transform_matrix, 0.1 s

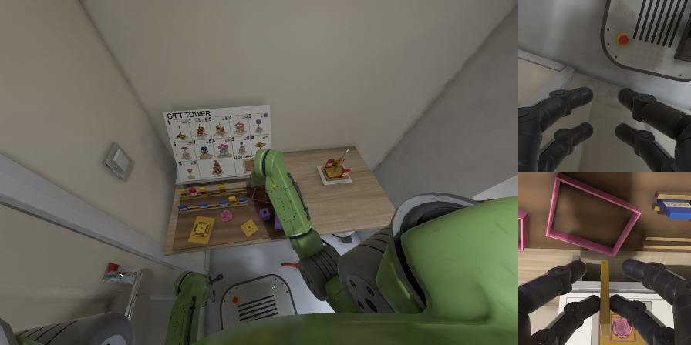R 496 -127 988, 39 -2 -92, 5 100 0, 30, tips 18 -23 147, 18 23 147, -18 10 147, -18 -10 147. L 196 191 678, 0 0 -100, -98 -20 0, 21, tips 18 18 146, 18 -18 147, -18 -18 147, -18 18 147. Base. Head -14 53. Camera 102 -18 1596, 58 -14 -80, -24 -97 0
right matrix: -0.920 0.052 0.387 0.496 0.048 0.999 -0.021 -0.127 -0.388 -0.001 -0.922 0.988; gripper: 0.030; thumb: 0.018 -0.023 0.147; index: 0.018 0.023 0.147; middle: -0.018 0.010 0.147; ring: -0.018 -0.010 0.147
left matrix: 0.197 -0.980 0.002 0.196 -0.980 -0.197 0.003 0.191 -0.002 -0.002 -1.000 0.678; gripper: 0.021; thumb: 0.018 0.018 0.146; index: 0.018 -0.018 0.147; middle: -0.018 -0.018 0.147; ring: -0.018 0.018 0.147
base: 0.000 0.000 0.000
head: -0.242 0.930

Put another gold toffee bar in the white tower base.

right matrix: -0.901 0.216 0.376 0.498 0.196 0.976 -0.092 -0.155 -0.387 -0.010 -0.922 0.987; thumb: 0.018 -0.024 0.147; middle: -0.018 0.002 0.143; ring: -0.018 -0.003 0.144
left matrix: 0.197 -0.980 0.001 0.196 -0.980 -0.197 0.003 0.191 -0.003 -0.002 -1.000 0.678
